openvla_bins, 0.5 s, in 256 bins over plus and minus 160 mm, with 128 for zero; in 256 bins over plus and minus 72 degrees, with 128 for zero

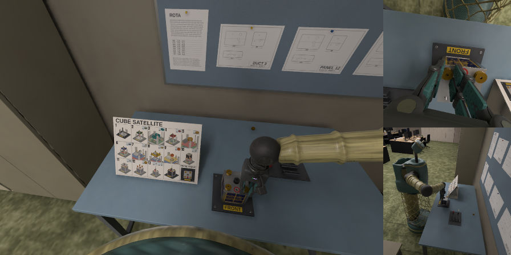R 218 238 639, 0 73 68, -95 -21 23, 21. Base. Camera 749, 0 -73 -68

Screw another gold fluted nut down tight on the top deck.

128 128 128 128 201 196 27 128 128 128
